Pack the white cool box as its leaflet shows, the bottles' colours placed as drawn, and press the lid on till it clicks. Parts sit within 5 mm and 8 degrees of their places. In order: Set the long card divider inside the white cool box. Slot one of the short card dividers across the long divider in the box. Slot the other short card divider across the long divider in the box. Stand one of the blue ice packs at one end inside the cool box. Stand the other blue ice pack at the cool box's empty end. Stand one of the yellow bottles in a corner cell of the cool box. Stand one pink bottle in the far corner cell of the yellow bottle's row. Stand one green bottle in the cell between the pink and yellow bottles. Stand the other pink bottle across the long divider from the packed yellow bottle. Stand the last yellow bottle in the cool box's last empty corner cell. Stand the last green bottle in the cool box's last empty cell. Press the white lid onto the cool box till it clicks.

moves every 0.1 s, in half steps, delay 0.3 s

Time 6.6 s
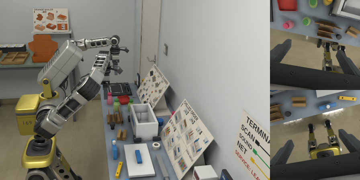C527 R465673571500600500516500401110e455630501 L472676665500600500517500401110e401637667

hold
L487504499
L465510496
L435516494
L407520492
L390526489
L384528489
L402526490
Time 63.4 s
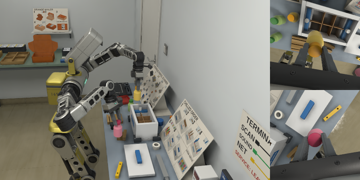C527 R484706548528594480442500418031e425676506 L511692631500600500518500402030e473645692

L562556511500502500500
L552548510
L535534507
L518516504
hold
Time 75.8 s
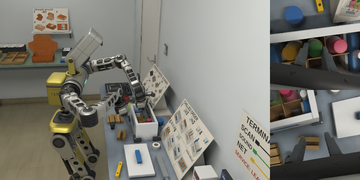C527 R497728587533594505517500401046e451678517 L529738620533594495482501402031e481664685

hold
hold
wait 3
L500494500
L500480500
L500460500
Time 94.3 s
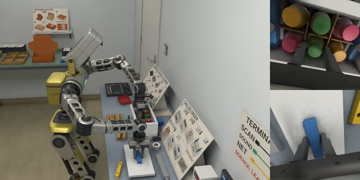C527 R514755536500600500401500485025e446688514 L515739617500600500518500402046e480663677

R500456500 L500476500
R501420501 L500456500
R500388500 L500438500
R499372513 L496428516
R496372533e513458507 L487426544e486448545
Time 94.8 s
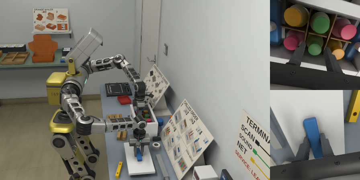C527 R514748536500600500401500485025e445687514 L515735617500600500518500402046e480662678

R492398568 L478442576e482444578
R487440606499498501500 L466470608e479456609
R485476632 L461490625e473470623
R483492639 L461498630e463478625
R483498639 L459498632e455488622
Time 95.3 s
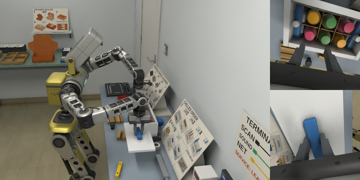C527 R512718546500600500401500485025e448678515 L511718629501600500518499402046e477651688

R483500639501498499500 L458498630e446498619
R482498637 L459498632e437504615
R482498634 L459498632e427512610
R486498616 L458498630e420524603
R490500586 L459498626e418544599
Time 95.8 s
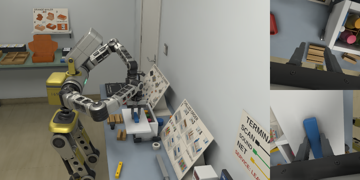C527 R508717584500600499401500484025e462675527 L501717664501600499518499402046e466645721

R493500550 L466498608e428556584
R497500520 L475500579
L486502548
L494500523
hold
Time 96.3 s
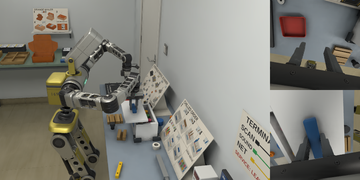C527 R505717608500600499401500484025e474673543 L491716696501600499518499402046e445654749

L500500500
hold
R508500506
R524500516
R545504531
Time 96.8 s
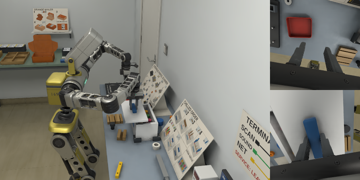C527 R505717607500600500401500484025e474673543 L489716700500600500518500402046e441658753

R564506544501498501500
R564504544
R551502534
R531508520
R513520507
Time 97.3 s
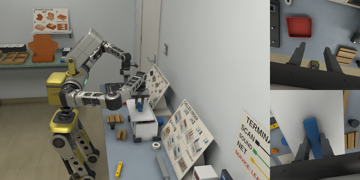C527 R516718615499600500401499483025e478673552 L489716700500600500518500402046e441658753

R501526501
R500526500
R500522500
R500520500
R500514500
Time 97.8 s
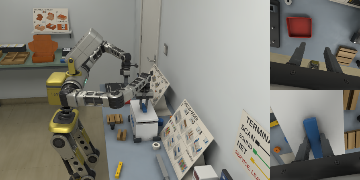C527 R522722618499600500401499483025e481675559 L489716700500600500518500402046e441658753

hold
hold
R500510500
R500518500
R500526500
R500534500
